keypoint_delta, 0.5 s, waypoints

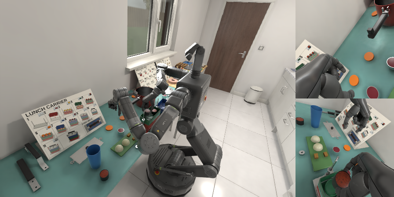R 48 601 826, 3 98 -20, -99 0 -15, 25, tips 15 18 124, 15 73 125, 6 45 63, -10 43 56, -22 42 51. L -160 571 749, 0 100 -1, 52 -1 -85, 31, tips 15 -15 124, 15 -79 126, 6 -44 74, -10 -40 66, -21 -39 59. Base. Camera 764, 4 51 86, 100 -9 0

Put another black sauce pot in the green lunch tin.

R501513498485501496516501500t501515498i502485497m500500500r500500499l500500500 L500500501502500495497500503t500500500i500500500m500500500r500500500l500500499 B500500500
